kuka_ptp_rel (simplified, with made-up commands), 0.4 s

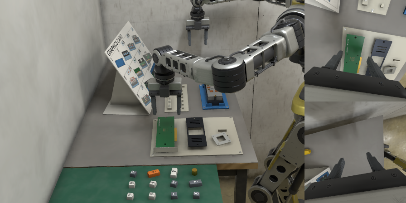R joints 94 32 -98 67 -85 85 -83, 560 -214 121, 0 0 -100, -88 -48 0, 67. L joints 69 76 -74 104 -96 86 -39, 400 394 81, 0 -1 -100, -91 -41 0, 74. Torso joints 435. Base. Camera -186 1391 722, 48 -75 -46, -86 -51 -7

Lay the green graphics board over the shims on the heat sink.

L: PTP_REL {A1 -0.30, A2 0.66, A3 0.27, A4 -1.88, A5 0.28, A6 -0.67, A7 1.18}
